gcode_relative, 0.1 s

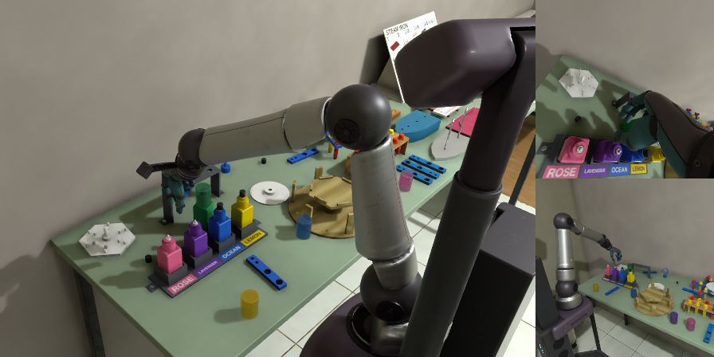R 576 85 160, 0 -2 -100, 95 -32 0, 22, tips 15 28 125, 23 65 125, 6 65 125, -10 40 66, -22 39 60. Base. Camera -188 667 880, 53 -63 -56, -74 -67 5

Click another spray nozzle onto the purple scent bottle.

G91 G1 X4.9 Y9.9 Z-5.9 A0.1 B0.4 C8.6 S22.1
